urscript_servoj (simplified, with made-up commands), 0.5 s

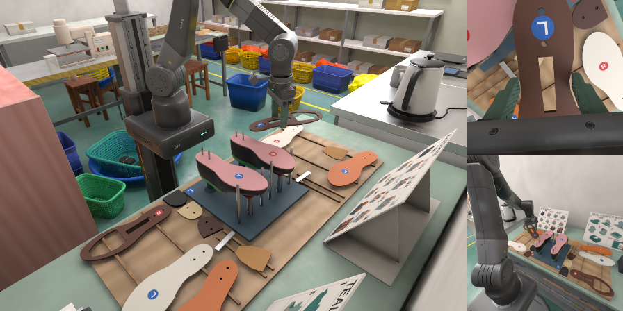R joints -26 31 95 0 53 -34, 485 136 200, 0 1 -100, -86 51 0, 63. Torso joints 505. Base. Camera 997 -575 650, -59 58 -56, 71 70 -3
servoj([-0.4529, 0.5455, 1.6631, 0.0057, 0.9270, -0.5858])
rq_move(108)
set_torso([0.505])
set_base([0.000, 0.000, 0.0000])

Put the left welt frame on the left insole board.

servoj([-0.1453, 0.4438, 1.7121, -0.0012, 0.9857, -0.3283])
rq_move(112)
